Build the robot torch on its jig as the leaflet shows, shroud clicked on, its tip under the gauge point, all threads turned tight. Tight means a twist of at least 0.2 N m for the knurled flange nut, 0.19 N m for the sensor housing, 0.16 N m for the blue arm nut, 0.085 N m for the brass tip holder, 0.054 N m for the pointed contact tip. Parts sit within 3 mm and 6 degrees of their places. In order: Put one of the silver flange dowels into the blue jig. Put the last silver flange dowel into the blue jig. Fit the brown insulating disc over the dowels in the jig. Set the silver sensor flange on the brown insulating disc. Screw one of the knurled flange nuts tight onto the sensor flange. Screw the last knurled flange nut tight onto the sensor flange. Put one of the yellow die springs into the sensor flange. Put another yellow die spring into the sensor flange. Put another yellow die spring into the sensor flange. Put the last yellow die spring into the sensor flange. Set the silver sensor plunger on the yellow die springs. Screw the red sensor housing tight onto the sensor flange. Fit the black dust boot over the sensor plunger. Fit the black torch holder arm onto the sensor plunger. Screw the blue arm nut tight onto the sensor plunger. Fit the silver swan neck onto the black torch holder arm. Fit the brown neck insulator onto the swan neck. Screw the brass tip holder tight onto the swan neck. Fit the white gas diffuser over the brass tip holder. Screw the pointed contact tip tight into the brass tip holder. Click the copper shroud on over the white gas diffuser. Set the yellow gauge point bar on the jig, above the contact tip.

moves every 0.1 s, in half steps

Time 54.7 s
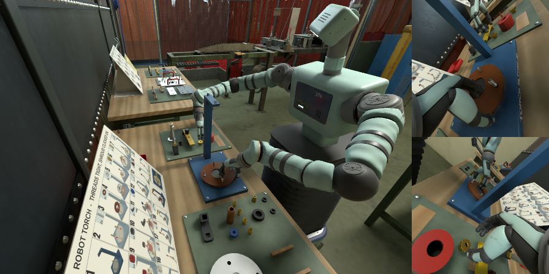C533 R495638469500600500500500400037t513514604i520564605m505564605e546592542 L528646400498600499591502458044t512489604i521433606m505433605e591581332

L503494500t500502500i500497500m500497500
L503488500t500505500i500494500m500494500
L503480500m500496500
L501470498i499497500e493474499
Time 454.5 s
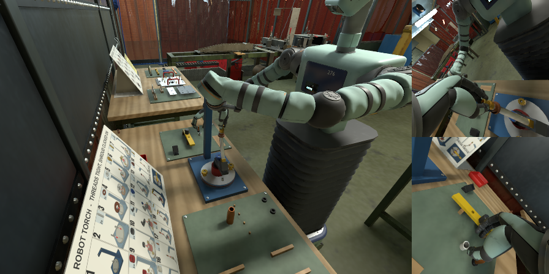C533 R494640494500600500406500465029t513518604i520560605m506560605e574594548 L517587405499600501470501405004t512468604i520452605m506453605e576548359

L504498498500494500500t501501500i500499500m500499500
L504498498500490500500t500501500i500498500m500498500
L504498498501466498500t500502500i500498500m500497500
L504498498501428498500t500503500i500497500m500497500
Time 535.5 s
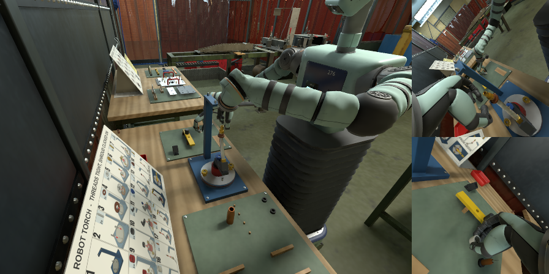C533 R495643492500600500406500465010t513528604i520551605m506550605e574596546 L518582396499600501529502404010t515477591i515444592m505464562e587542341

R539428462t502517494i498492497 L510498459500464500500
R548424451t502519493i498491497m499490496 L510496459500464500500e532482467
R552424447500498500500t502520492m499490495 L509496461500464500500
R553422445i498490496 L509496461500462500500
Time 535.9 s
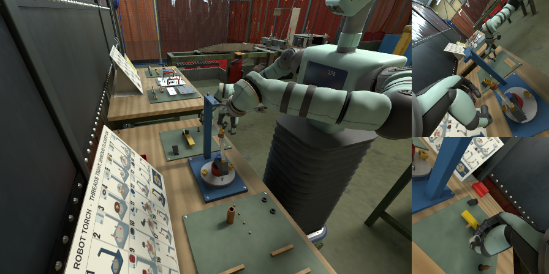C533 R504629483499600500406499465009t514529604i520551605m505550605e574595547 L519582388498600501552501415010t515477591i515444592m505464562e595538333

R553420445501498498500m500490495 L509498461500462500500
R553420442 L509498461500464500500
R553420442501498498500 L510498459501464498500
R553422442 L509496461500464500500
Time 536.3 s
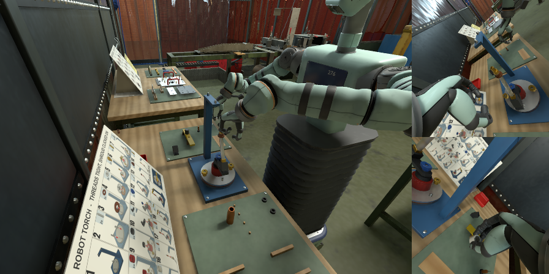C533 R516610469500600501407500464008t514529604i520551605m505549605e566593543 L521583378499600501577501436010t515477591i515444592m505464562e602534328

R551422438500496500500 L510496462500464500500
R547428433 L510496462500464500500
R544432427501498498500t500518492 L509500461498462499500
R540436419501498498500 L508510462498462499500
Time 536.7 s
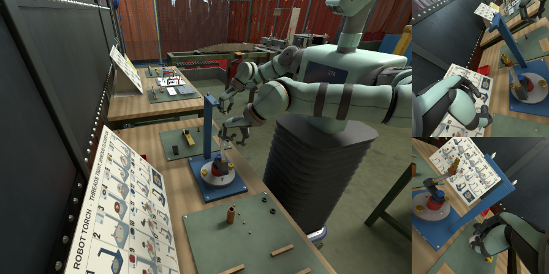C533 R526595454499600501407500462009t514529604i520551605m505549605e552587531 L523583369499600500592501460010t515477591i515444592m505464562e608530325

R537442414 L508522465500464500500
R534444411498496499500 L508540468500464500500
R532446410e443416415 L508558471500464500500e500512497
R519452410501498498500e454412414 L507574472500464500500
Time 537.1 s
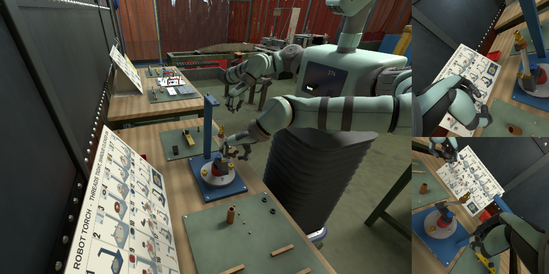C533 R533583434499600502408500461009t514529604i520551605m505549605e537570512 L524594362499600500599501487010t515477591i515444592m505464562e610531323

R499460406501498498500e473434410 L509586474498462499500
R476470406498496499500 L507592475498462499500
R457480410497496500500 L505592475499464502500
R445490422 L506588477499466502500
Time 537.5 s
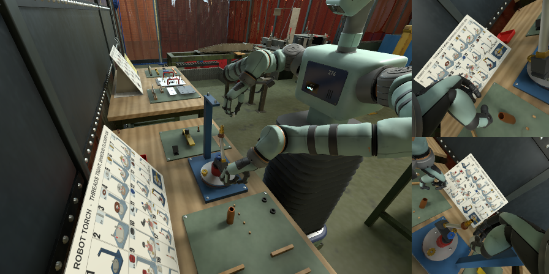C533 R526578413500600503409501459009t513529603i520551605m505549605e534561492 L525615355500600500599500516010t515477591i515444592m505464562e608541323

R444496433499498502500 L506582479500468500500
R455504450 L505564484498472499500
R473516473496498502500 L506544489497480500500
R488516490496498502500 L504524495499490502500
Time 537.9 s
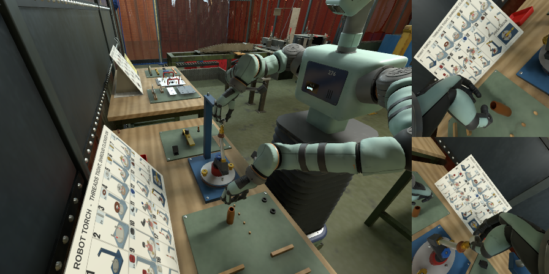C533 R518580404500600503409501458009t513529603i520551605m505549605e536563482 L526628352500600500595500532010t515477591i515444592m505464562e606551325

R497508500 L502508501
hold
hold
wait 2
L502496501
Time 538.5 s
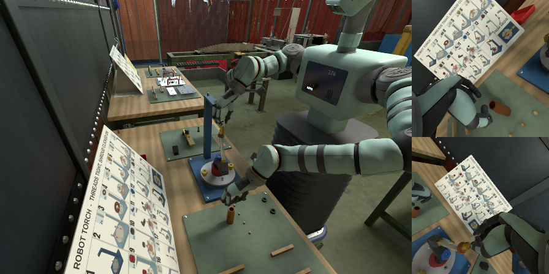C533 R517581403499600502409500458009t513529603i520551605m505549605e537564482 L526629351500600500594500534010t515477591i515444592m505464562e606553325

hold
R501496506 L499496504
hold
R501498506 L502496504
hold
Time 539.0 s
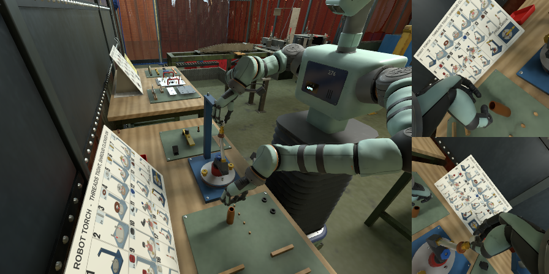C533 R517581404499600502409500458009t513529603i520551605m505549605e537564483 L526629352500600500594500534010t515477591i515444592m505464562e606553325

hold
R503496503t500518494i498489496 L502496501
Lt500502502i499498503m500500502
Lt500509509i500489511m499497515
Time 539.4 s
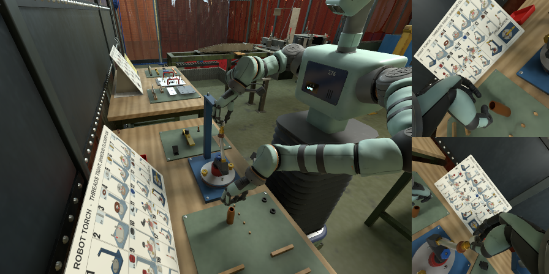C533 R517581404499600502409500458009t513528604i520550605m505549605e537564483 L526629352500600500594500534012t515478592i514443594m505464564e606553325

Lt500522513i501476513m499484532
Lt499526511i504472509m500456539
Lt499524504i503480502m500454528
Lt498514500i504491499m501465512
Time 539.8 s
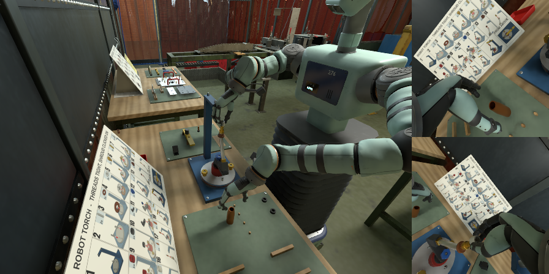C533 R517581404499600502409500458009t512528604i520550605m505549605e537564483 L526629352500600500594500534075t514505604i517413605m504423606e606553325

Lt499508499i503497499m501481501
Rt502519492 Lm501491499
hold
hold
